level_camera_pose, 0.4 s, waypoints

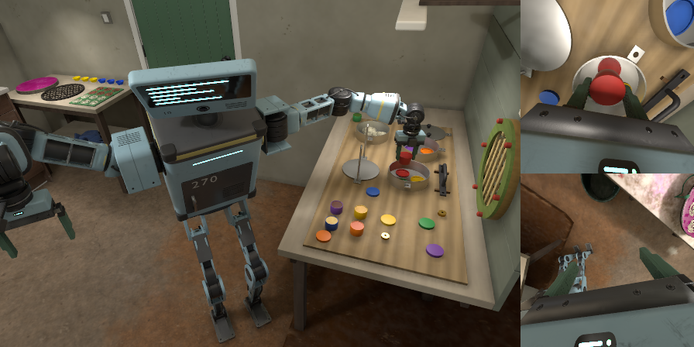R -533 545 541, 0 100 0, -91 0 -40, 110. L 579 863 1266, -1 100 0, 100 1 -6, 55. Base. Camera 973, -4 58 81, 100 7 0
R367636385500600500409500460110 L645716567499600500600501494055 B500500500

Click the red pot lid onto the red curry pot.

L646728567499600500600501493045
